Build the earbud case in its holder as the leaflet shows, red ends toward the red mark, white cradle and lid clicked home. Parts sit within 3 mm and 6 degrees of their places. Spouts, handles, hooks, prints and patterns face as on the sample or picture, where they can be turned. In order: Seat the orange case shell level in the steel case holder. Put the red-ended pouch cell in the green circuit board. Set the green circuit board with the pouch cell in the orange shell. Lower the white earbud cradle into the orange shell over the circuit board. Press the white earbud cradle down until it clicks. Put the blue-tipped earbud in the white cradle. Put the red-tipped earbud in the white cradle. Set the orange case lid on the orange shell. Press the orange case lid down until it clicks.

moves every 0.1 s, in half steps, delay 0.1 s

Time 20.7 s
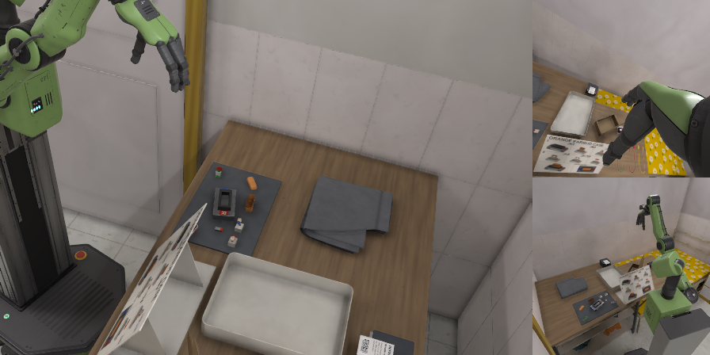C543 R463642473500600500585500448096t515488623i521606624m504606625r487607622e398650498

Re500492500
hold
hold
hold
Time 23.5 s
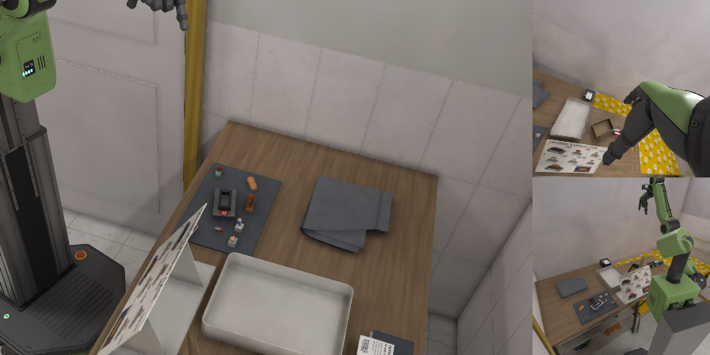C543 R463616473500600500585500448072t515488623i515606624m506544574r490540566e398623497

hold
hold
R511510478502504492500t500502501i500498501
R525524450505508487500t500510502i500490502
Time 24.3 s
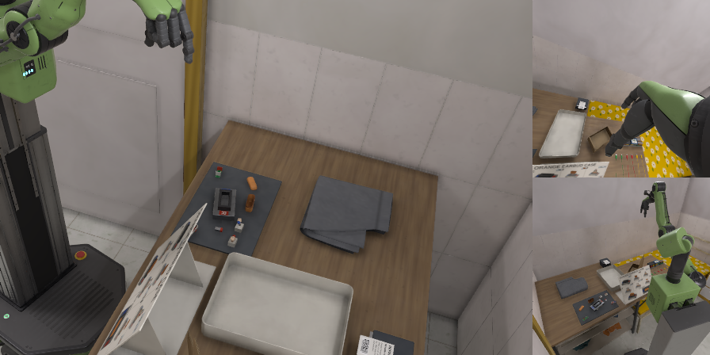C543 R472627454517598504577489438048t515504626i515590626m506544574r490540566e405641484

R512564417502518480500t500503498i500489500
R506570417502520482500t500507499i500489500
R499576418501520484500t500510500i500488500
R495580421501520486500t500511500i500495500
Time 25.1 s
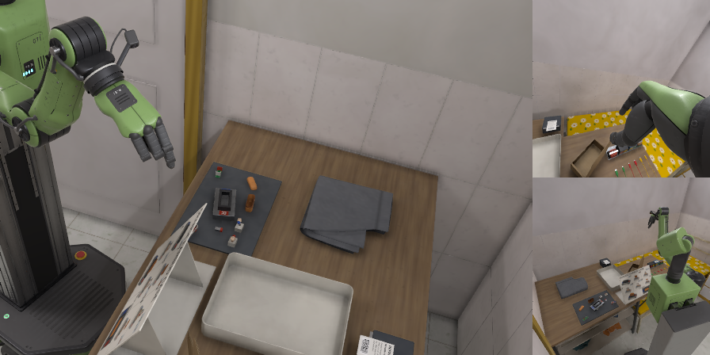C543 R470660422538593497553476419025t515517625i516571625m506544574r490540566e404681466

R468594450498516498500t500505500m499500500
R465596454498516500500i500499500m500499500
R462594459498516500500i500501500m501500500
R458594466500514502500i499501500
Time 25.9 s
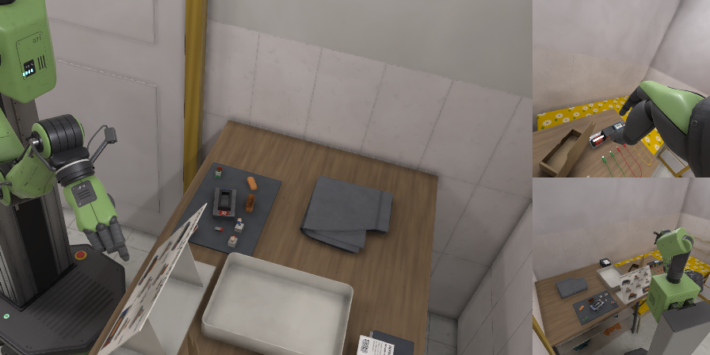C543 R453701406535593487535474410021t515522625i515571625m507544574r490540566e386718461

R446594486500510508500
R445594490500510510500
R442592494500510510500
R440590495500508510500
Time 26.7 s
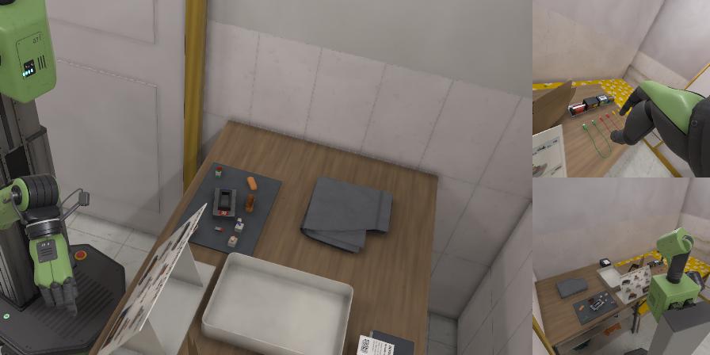C543 R427740404519597483527478406021t515522625i515571625m507544574r490540566e357741463

R449558509502504511500
R459546508500502508500
R477526503
R491510502502500502500
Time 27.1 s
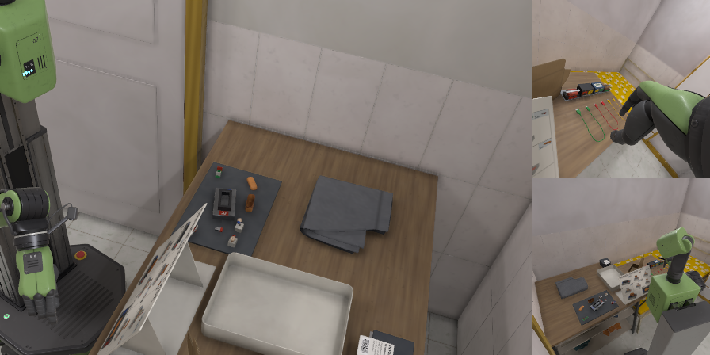C543 R418750405513598483526480405021t515522625i515571625m507544574r490540566e348745465

hold
R502498500
R502498500500500500500
hold
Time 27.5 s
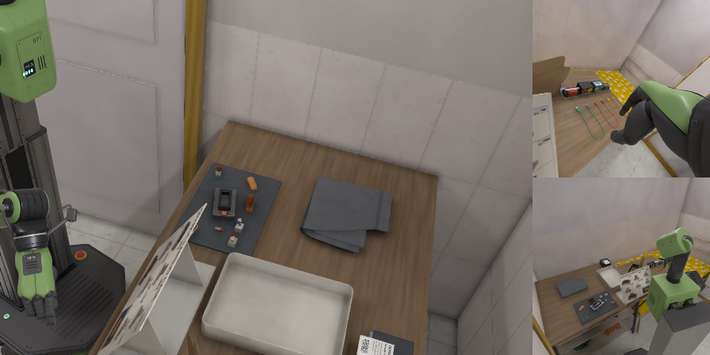C543 R418750406512598483526480405021t515522625i515571625m507544574r490540566e348745465

B500500502
B500500506
B500500513
B500500521
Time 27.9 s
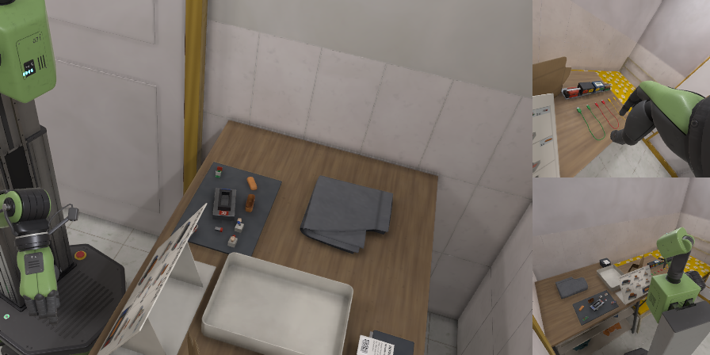C543 R421750407512598483527480406021t515522625i515571625m507544574r490540566e350745465

B500500528
R502500500 B500500534
B500500541
B500500547
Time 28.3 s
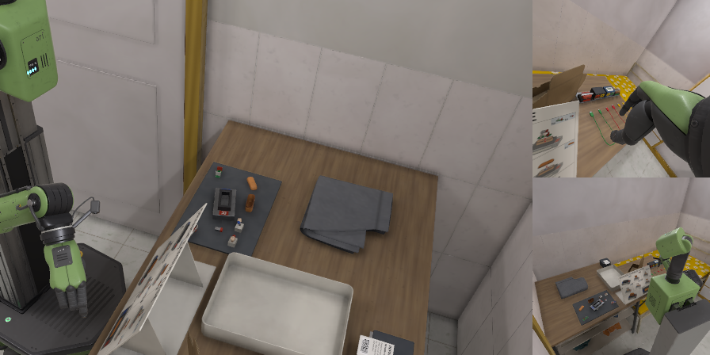C543 R436750415514598484536480409021t515522625i515571625m507544574r490540566e360745466

R502500502 B500500552
B500500557
B500500563
B500500567
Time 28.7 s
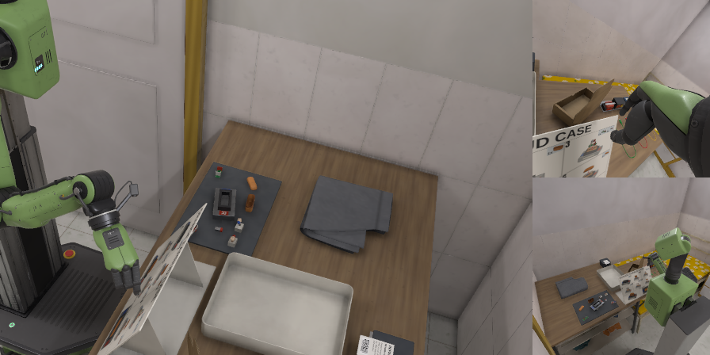C543 R461750433517598487551480416021t515522625i515571625m507544574r490540566e376745470

B500500571
R502498502 B500500575
B500500578
B500500581
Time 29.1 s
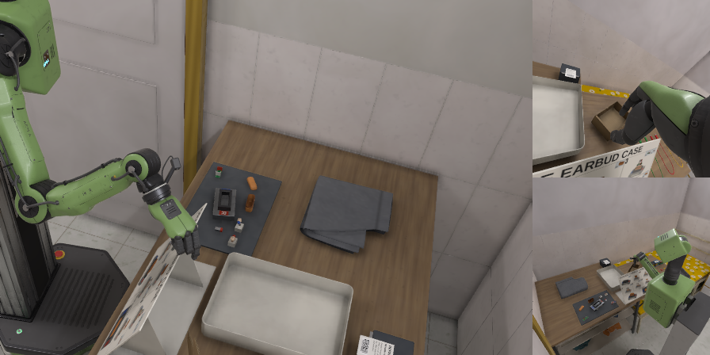C543 R487749462519598491569480430021t515522625i515571625m507544574r490540566e397745479

B500500583
B500500584
B500500585
B500500587
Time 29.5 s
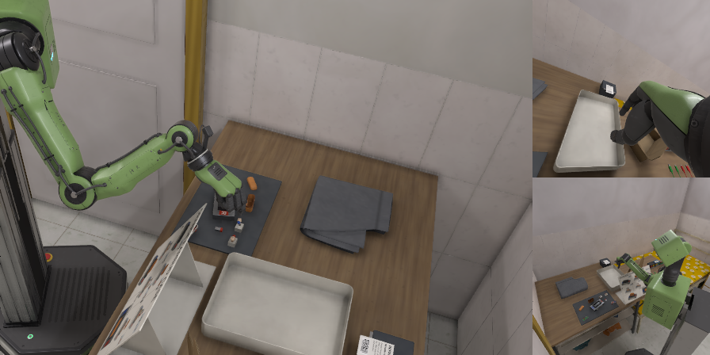C543 R508749500520598496584481449021t515522625i515571625m507544574r490540566e416745495

B500500586
B500500585
R500500502 B500500583
B500500581
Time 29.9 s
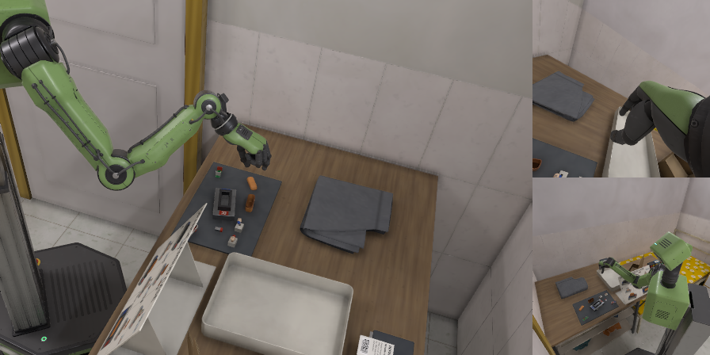C543 R519749544521598501594481472021t515522625i515571625m507544574r490540566e432745515

B500500579
B500500576
B500500572
B500500568
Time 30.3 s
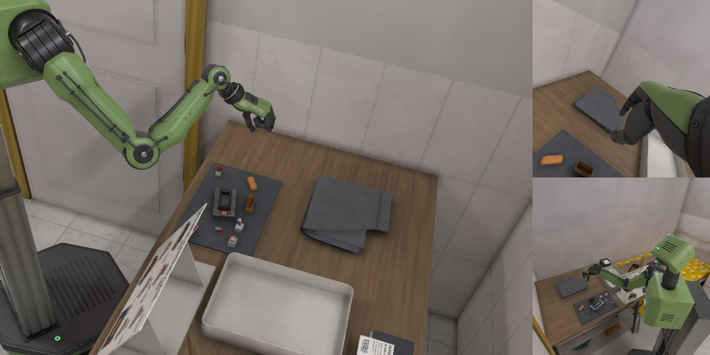C543 R520749584520598506598481494021t515522625i515571625m507544574r490540566e441745536

B500500563
R500500500 B500500558
B500500553
R500500498 B500500547
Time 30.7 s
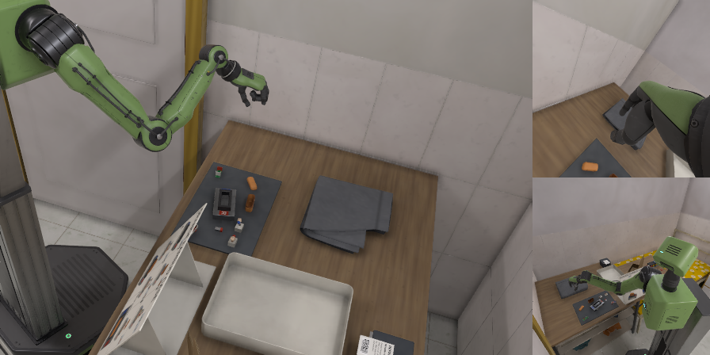C543 R514750614518598510597481511021t515522625i515571625m507544574r490540566e444745554

B500500541
B500500534
B500500528
B500500521
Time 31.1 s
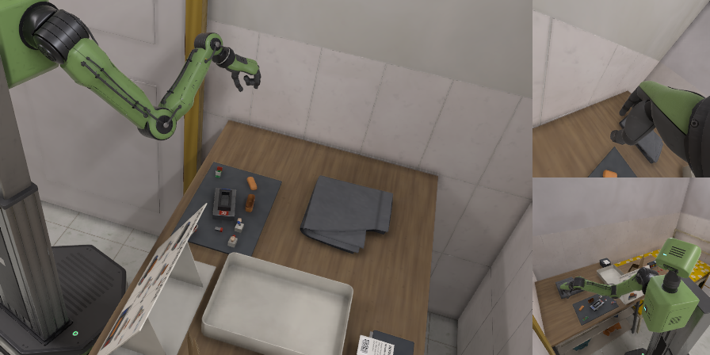C543 R507750632518598511596480522021t515522625i515571625m507544574r490540566e445744564

B500500514
R498500498 B500500507
hold
R500500498
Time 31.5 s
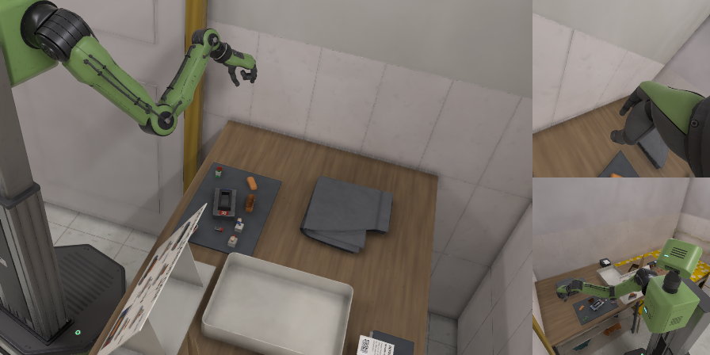C543 R505750636517598512595480524021t515522625i515571625m507544574r490540566e445745567

hold
hold
R500502498
R505516478496504501500
R510534455494510501500
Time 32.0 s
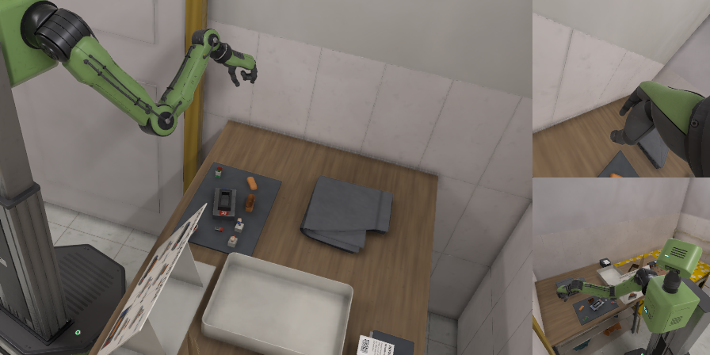C543 R506750635517598511595480524021t515522625i515571625m507544574r490540566e445745565

R514548434489514502500
R517556422487516501500
R518560418487516501500
R518562418487516501500
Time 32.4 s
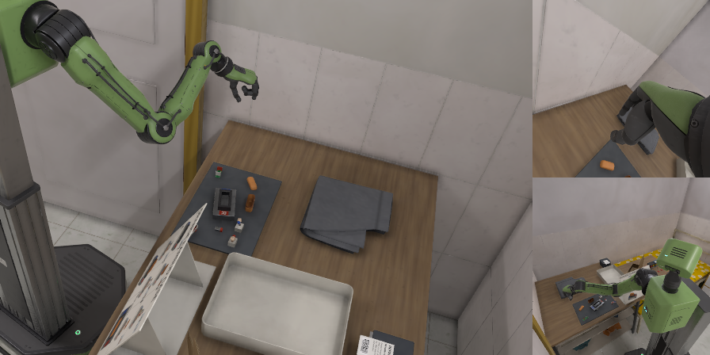C543 R509761620517599502597483515021t515522625i515571625m507544574r490540566e445745552

R518562416487516501500
R519562414485518503500
R520562416487516503500
R520562416487516503500
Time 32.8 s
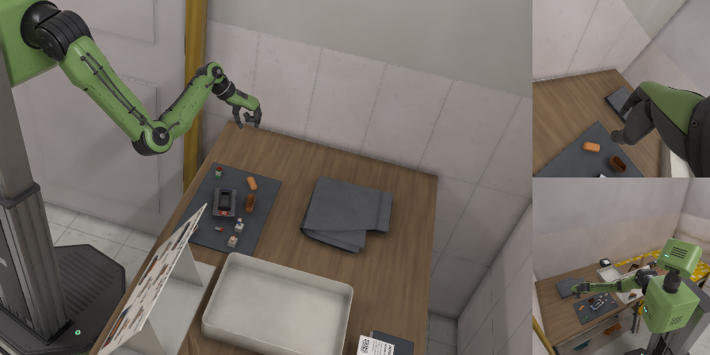C543 R513774602515598490599486504021t515522625i515571625m507544574r490540566e445743540

R518560416487516503500
R518560416487516501500
R518560416489514502500
R518558418489514502500
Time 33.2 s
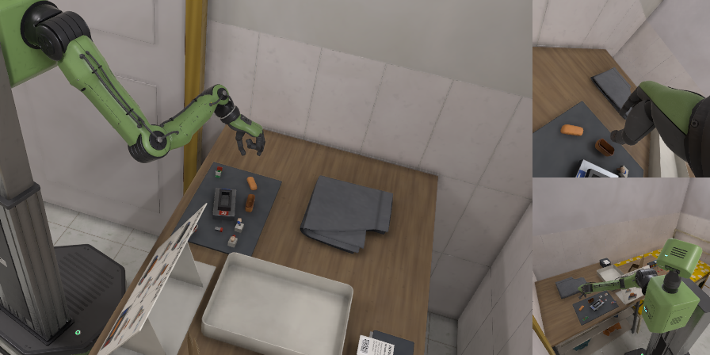C543 R517788584511597480599488494021t515522625i515571625m507544574r490540566e444741532

R516550428491512502500
R513546441493510503500
R509542457498506502500
R506536473502504500500
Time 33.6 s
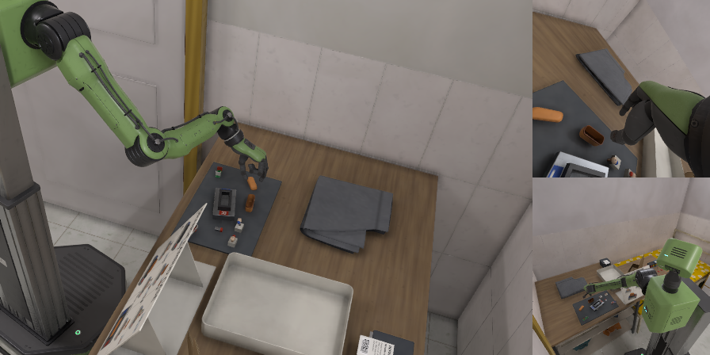C543 R520799569507596474599489487021t515522625i515571625m507544574r490540566e444740529

R501520488
R498506498500502500500
hold
hold
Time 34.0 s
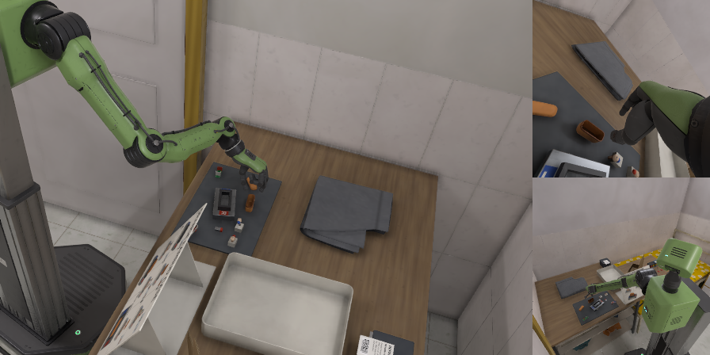C543 R520803566506597475598490485021t515522625i515571625m507544574r490540566e443741529

R500498500
hold
R500498500
R500498502
hold
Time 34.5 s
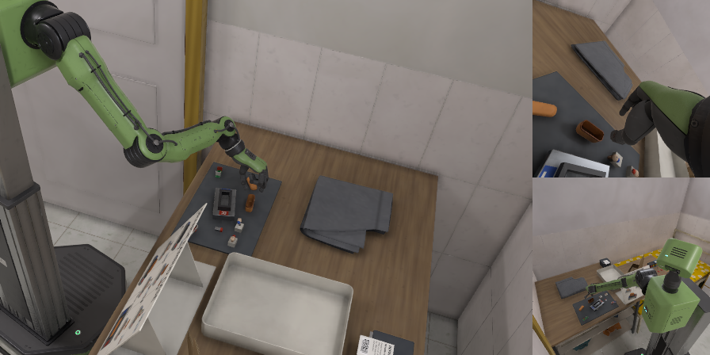C543 R520803566506597475598490485021t515522625i515571625m507544574r490540566e443741529

hold
hold
R498524502503500503500
R493546503505500505500
R493552503507498506500
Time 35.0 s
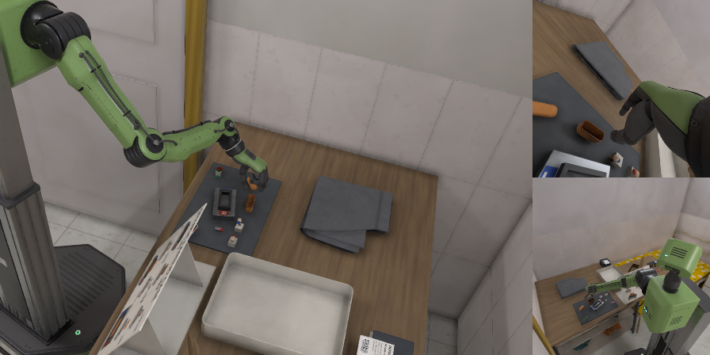C543 R520806567505597476598491485021t515522625i515571625m507544574r490540566e442742531

R494542501505498503500
R496524499503500503500
hold
R500500502
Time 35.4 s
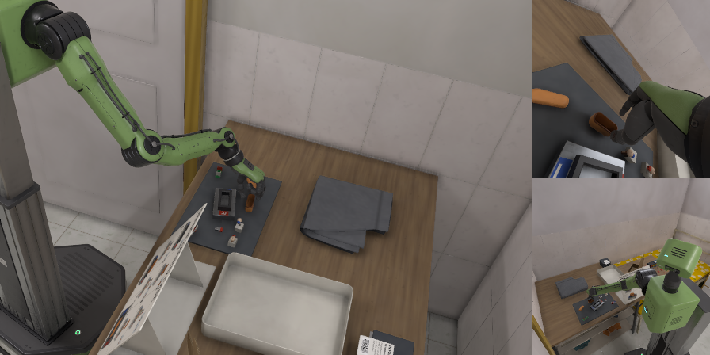C543 R519813567502598479599494485021t515522625i515571625m507544574r490540566e441744533

hold
hold
hold
R500508508504498499500
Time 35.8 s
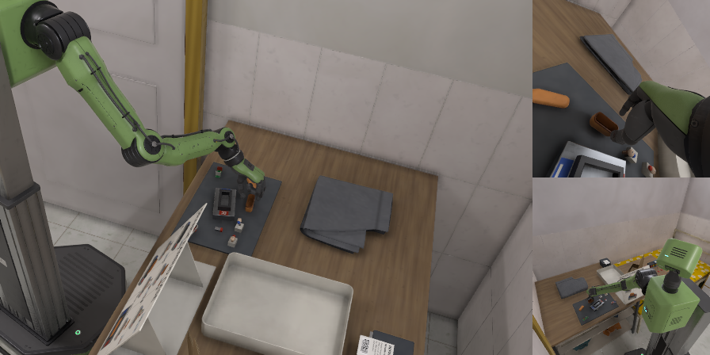C543 R519813567502598479599495485021t515522625i515571625m507544574r490540566e441744533

R502518517508498500500
R503526515508498502500
R503528507
R500526500503500503500
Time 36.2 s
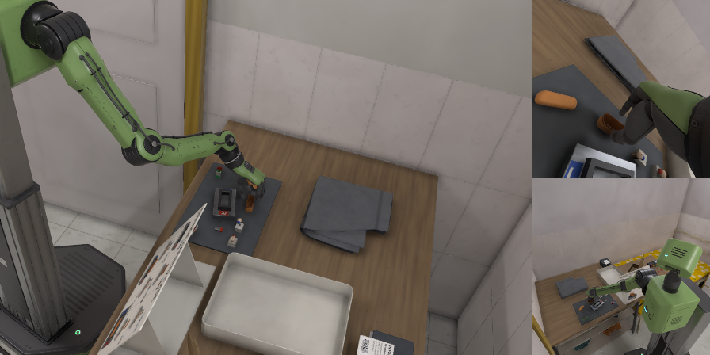C543 R519818570502599484599496486021t515522625i515571625m507544574r490540566e440746536

R498518500
R498510500
hold
hold
